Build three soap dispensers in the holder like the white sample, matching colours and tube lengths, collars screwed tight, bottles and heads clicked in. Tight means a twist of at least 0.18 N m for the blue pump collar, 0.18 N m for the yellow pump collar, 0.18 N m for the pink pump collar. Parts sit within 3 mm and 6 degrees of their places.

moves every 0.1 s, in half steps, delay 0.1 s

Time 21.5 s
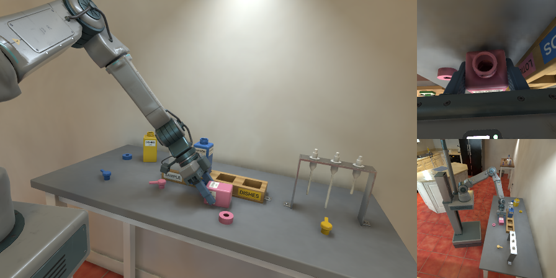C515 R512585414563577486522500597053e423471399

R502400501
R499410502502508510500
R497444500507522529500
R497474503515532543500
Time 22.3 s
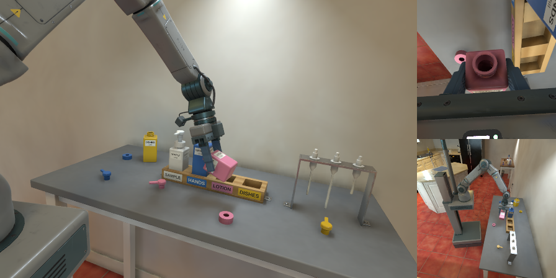C515 R510563416521597488551500586053e452449374

R496492517536542547500
R498492522540542543500
R501494524544542538500
R502496522546542535500
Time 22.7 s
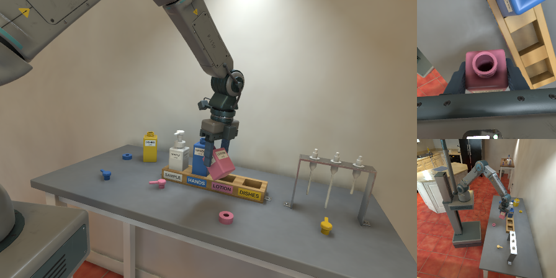C515 R509561419488598514575500567053e468449362

R507496523548544533500
R510498523549546529500
R512498523549546522500
R512498520544548515500
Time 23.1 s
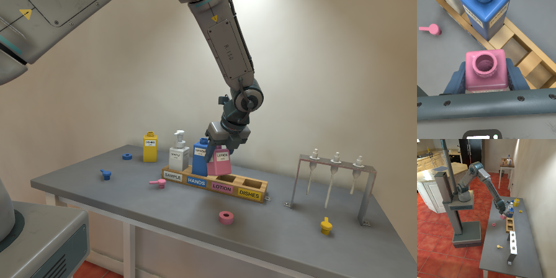C515 R511560424478583552592499539053e481450347

R515498517538550510500e559520411
R516502513529548505500e561530408
R513502506516540503500e549530424
R506502502506532502500e522514464
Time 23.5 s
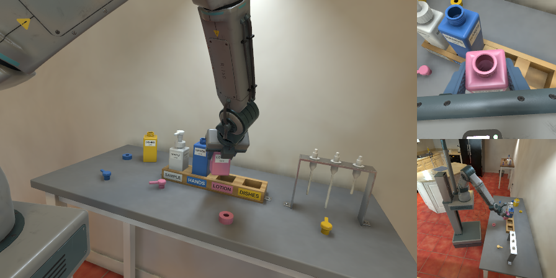C515 R515560428497565576600499505053e492455330

R502504501504528501500
R504506501504530501500e463474552
R513510500500540500500
R516512500496544499500
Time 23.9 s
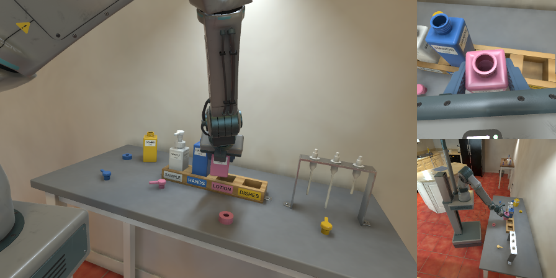C515 R516560428513563577598501482053e486451339

R511508499496530499500
R504502498497512500500
R504498498
hold
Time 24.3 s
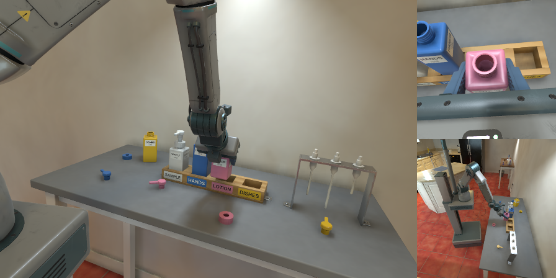C515 R517562428526564572594500465053e480448346

R501500506
R508502519
R517502537
R518506545501500498500
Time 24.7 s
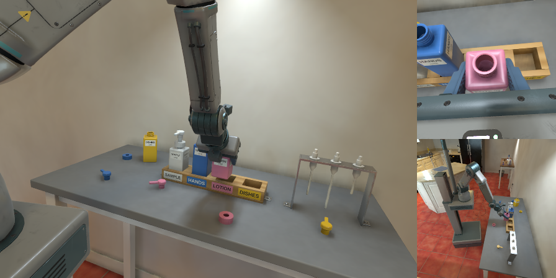C515 R519562431526564572594500465053e481450348

R519508543
R515510535
R513514526
R506518515
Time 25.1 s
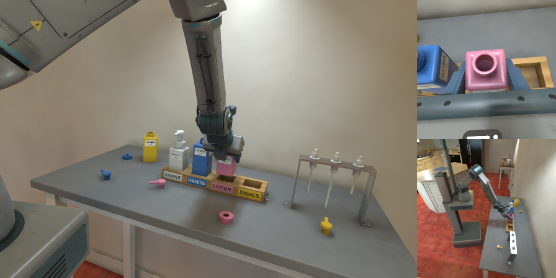C515 R522564439527564572594500466053e483455353

R502520504
R500520500e508514506
R500520500e511516506
R500524500e510516510
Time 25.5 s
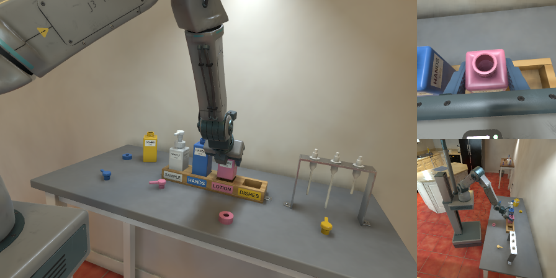C515 R523568441527564572594500465053e484458355

R500528500e509520515
R500536500e509524518
R500534500e507524516
R498526499e507518511
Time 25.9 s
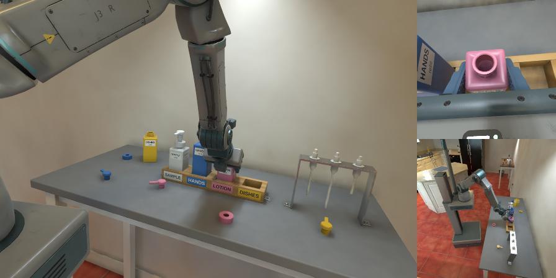C515 R523575441527564572594500465053e486463358

R500518500
R500524500
R500530500
hold
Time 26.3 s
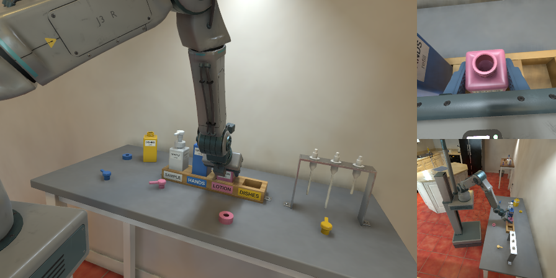C515 R523576441527563573594499466053e487464359

hold
R500520500
R500514500
R500510500
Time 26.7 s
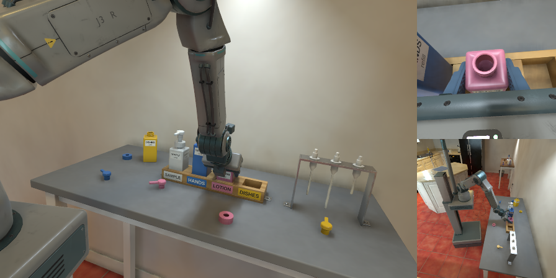C515 R523577441527563573594499466053e487464359

R500506500
hold
hold
R500502500499500502525
R500496500
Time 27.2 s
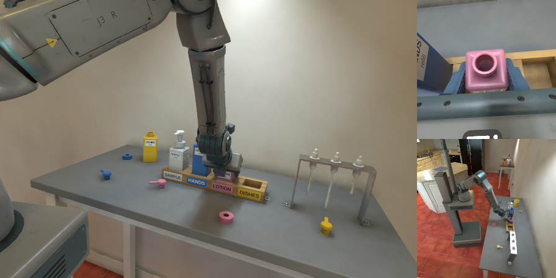C515 R523577441527563573594499466058e487463359

R500470500
R500436500
R500404500
R499388502e468434444
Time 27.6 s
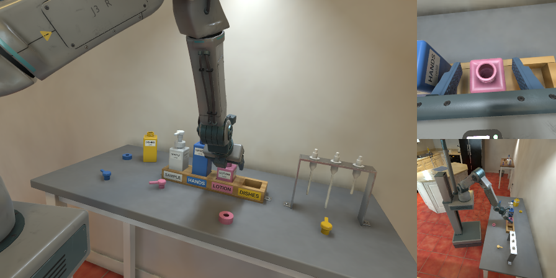C515 R523564441527563573594500466078e483455353

R487380507e461434446
R469384519
R439406538501492498500
R413436553501482498500
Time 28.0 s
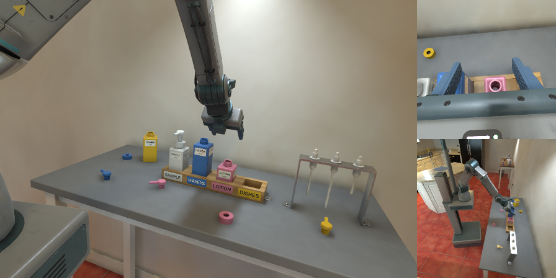C515 R516540445526563573595499467078e473442345

R399470562503478500500
R392496567504476501500
R386516568504476501500
R388526566503476500500
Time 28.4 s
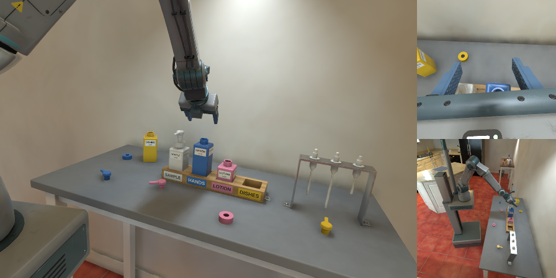C515 R492538459512561578599500484078e467441351

R389532565504474498500
R392534564506474499500e489530558
R393536563504476501500e492534558
R393534563504476501500e489536558
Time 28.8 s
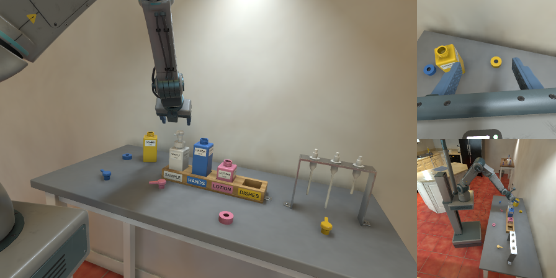C515 R468545473498559581600500503078e464447364

R400532558504478501500e489536555
R413530548504480501500
R438528535502486501500
R460528521500490500500
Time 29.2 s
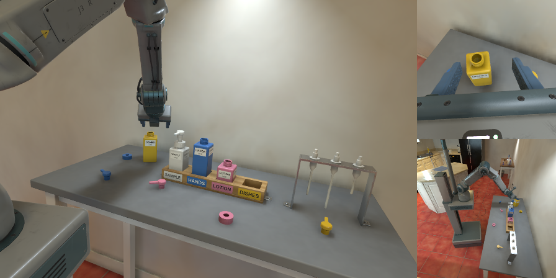C515 R450552484486557581599500517078e461455375

R480518509
hold
R500498500
hold
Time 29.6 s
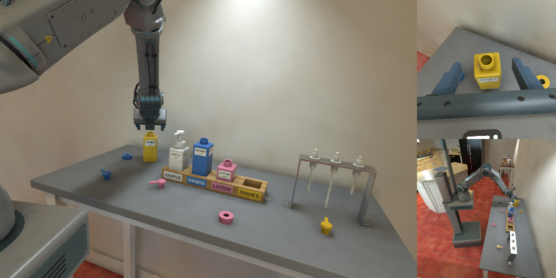C515 R447554485484557581598500519078e461456377

R500502503
R497516513
R494534523
R492544532
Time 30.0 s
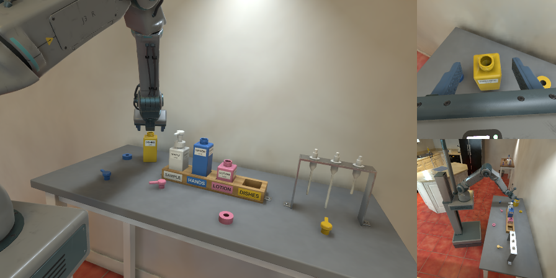C515 R446557488484557580598500519078e460460380

R494546533
R495544532
R495540529
R497530523
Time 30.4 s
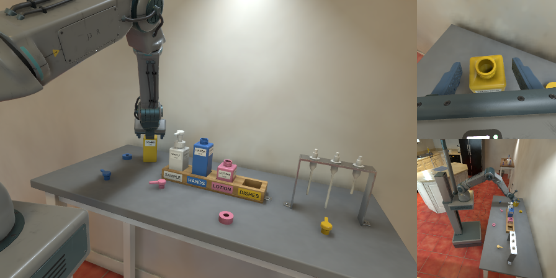C515 R445568495484557580598500519078e459469388

R496518515
R498508506
hold
hold
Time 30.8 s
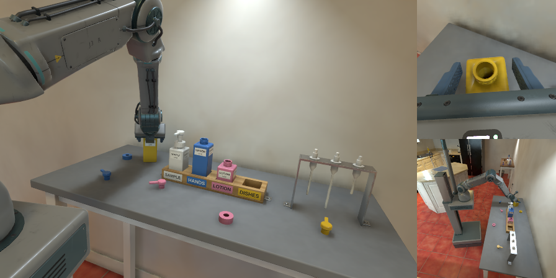C515 R445570497484557580598500519078e459472390

hold
R500500500500500500466
hold
hold
hold
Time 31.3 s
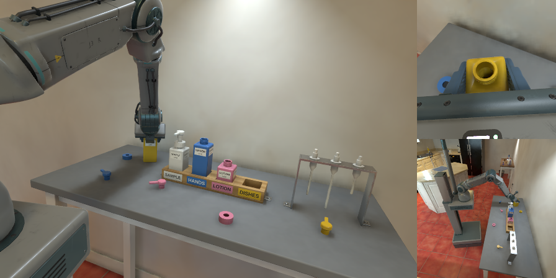C515 R445570497484557580598500519053e459472390

R503486500
R511460499
R531438497502502501500e529472464
R556430494502506501500e541470456
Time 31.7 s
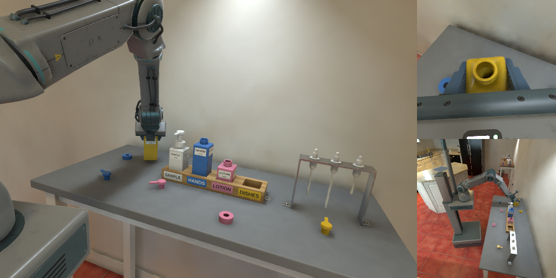C515 R446564497484557581598500519053e461468386

R580436493500510500500e548478454
R595448494500512500500e552488455
R604462492500514500500e557502458
R608472490500514500500
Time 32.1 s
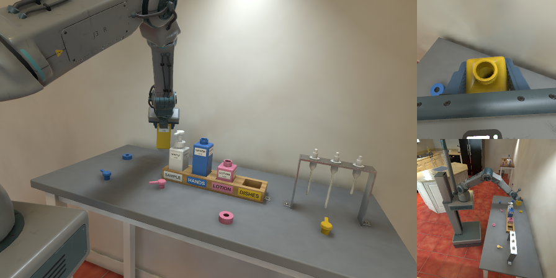C515 R464552495491557582599500511053e472465376

R608476487500512500500
R608478481500512500500
R606476470503514500500
R601478458503514500500
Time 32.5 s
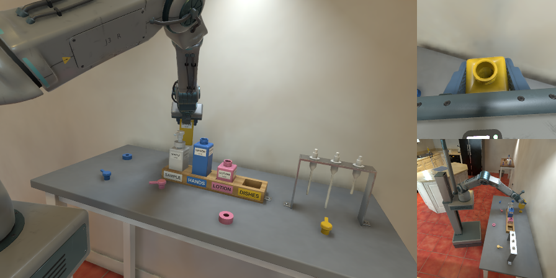C515 R488547491499557582600500501053e485468366

R594478447500514500500
R588478435500514500500
R580478426500514500500
R571480418500512500500
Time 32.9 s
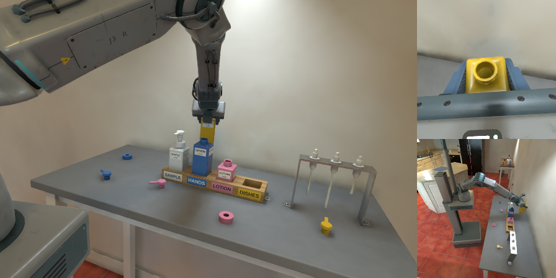C515 R508542479508556582600500491053e491465353

R563480412500512500500
R557482407500514500500
R551484405500514500500
R548486402498514499500
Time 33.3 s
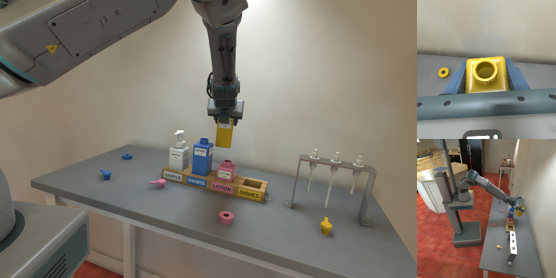C515 R522538459516556581598500481053e491457338

R548492400499514502500
R546500398499512502500e502486424
R545514403500512500500e503492436
R542532410500512500500e502494456
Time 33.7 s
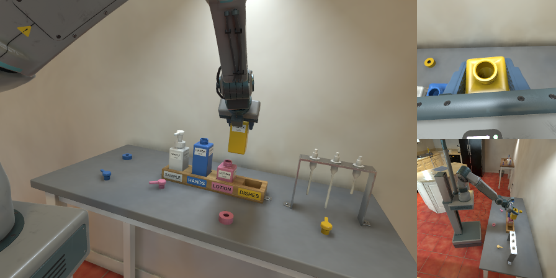C515 R533537437524557579596500471053e491452323

R533550427500510500500e506502479
R522562451500506500500e514516496
R511558473e518522507
R504544488e513518513
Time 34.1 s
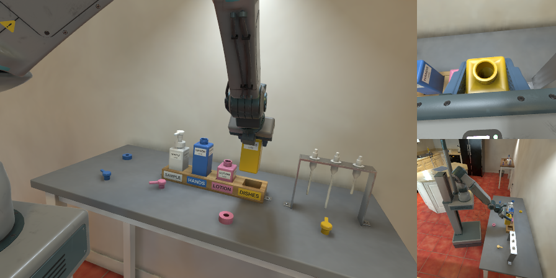C515 R539548423528557577594500465053e493455321

R501526496e507510511
Re503504505
hold
hold
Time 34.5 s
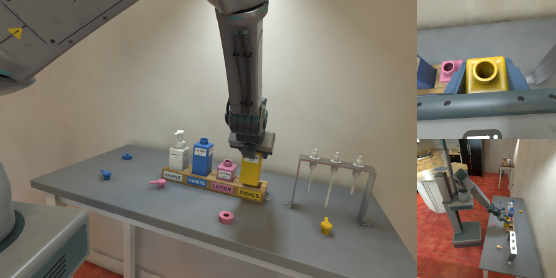C515 R539553422529557577594500465053e494456322

hold
R508500522
R517502539498500499500
R519506546
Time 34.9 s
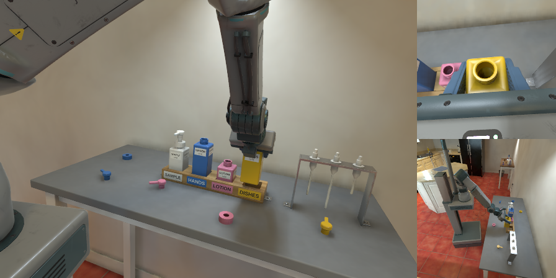C515 R541553427529557577594500465053e495458325

R517508542498500499500
R515512533
R511516524
R506518515
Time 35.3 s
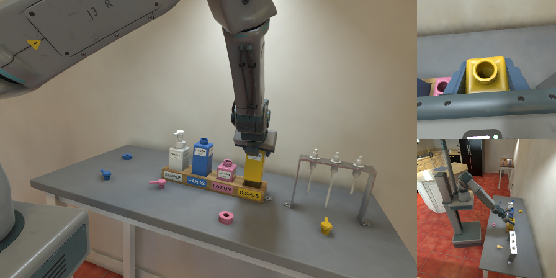C515 R544556434529557577594499466053e497462332

R502518504
R500518500
R498520499
R500524500e507514508
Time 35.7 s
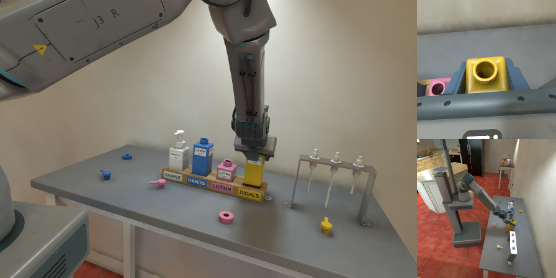C515 R545560435529557577594499465053e498465334

R500530500e508516509
R501534498497500500500e508518512
R500534500e507518513
R500526500
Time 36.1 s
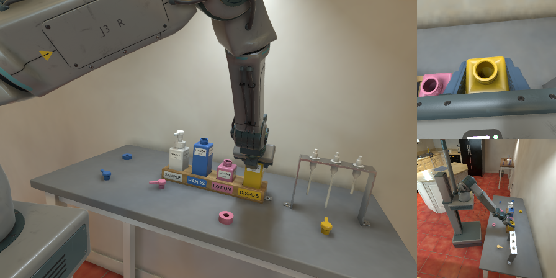C515 R545567435529558576594499465054e500469337

R501520498
R500520500
R500526500
R500528500
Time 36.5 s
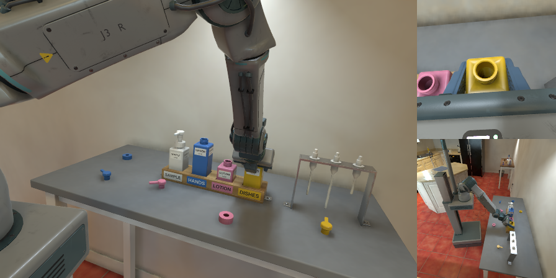C515 R545568435529557577594499465053e501470337

R500524500
R500518500
R500512500
R500506500
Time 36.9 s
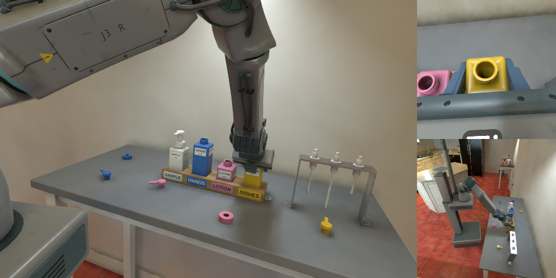C515 R544568435529557577594499465053e501469337

R500504500
hold
hold
R500502500498500499514
R502496501
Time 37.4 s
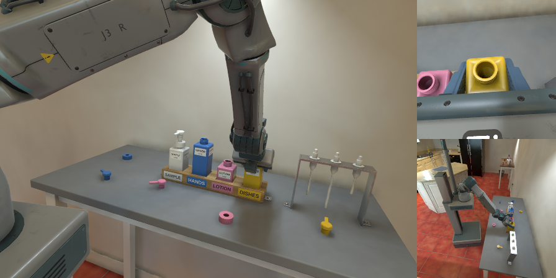C515 R544568435529557577594499465053e500469337

R502472501
R500446500
R503422497
R509408495
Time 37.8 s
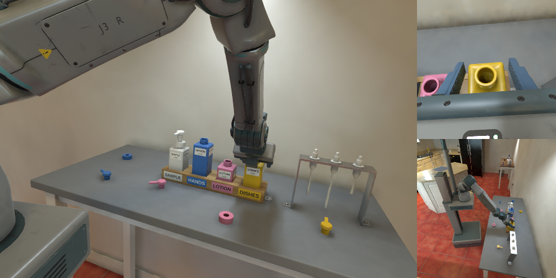C515 R545560435529558576594498465067e498463333

R527406486499506502500
R546414475497512503500
R564432465495518503500
R580452454493524505500
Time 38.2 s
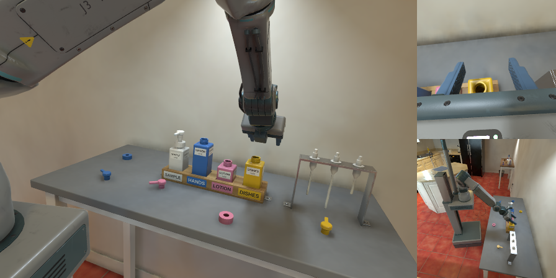C515 R552541431533559573591499459067e496458322

R590470452493526505500e499498492
R594486450493526505500e504506501
R595494449495526503500e509512502
R595498446493526505500e513518503
